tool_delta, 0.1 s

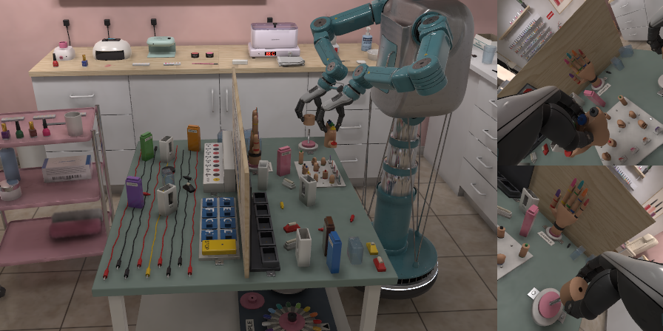R 250 784 1986, 1 100 0, -100 1 -6, 39, tips 15 18 124, 21 73 125, 4 72 125. L 296 719 1725, 0 100 0, 100 0 5, 25, tips 14 -25 124, 21 -64 125, 4 -65 125. Base. Camera 921, 0 45 89, 100 0 0

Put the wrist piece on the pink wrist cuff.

R501499505500500500486t501512498i499492499m500497499 L500500499500500500485t501480494i500512496m500509497 B500500500
